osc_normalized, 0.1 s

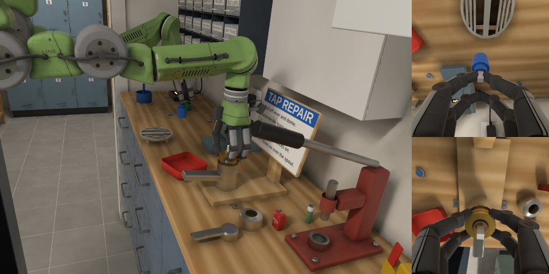R 584 -96 116, -1 0 -100, 26 -97 0, 24, tips 20 -19 144, 18 21 145, -18 23 145, -18 -22 145. L 508 277 159, 29 2 -96, -6 100 0, 4, tips 18 10 146, 18 -10 146, -18 -5 145, -18 5 145. Base. Camera 379 -820 477, 17 91 -39, 98 -16 6

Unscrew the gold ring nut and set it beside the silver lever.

[0.000, 0.000, 0.000, 0.000, 0.000, 0.000, 0.85, 0.000, 0.000, 0.000, 0.000, 0.000, 0.000, 0.000, 0.000, 0.000, 0.000, 0.000, 0.000, 0.000, 0.000, 0.000, 0.000, 0.000, 0.000, 1.00, 0.000, 0.000, 0.000, 0.000, 0.000, 0.000, 0.000, 0.000, 0.000, 0.000, 0.000, 0.000, 0.000, 0.000, 0.000]
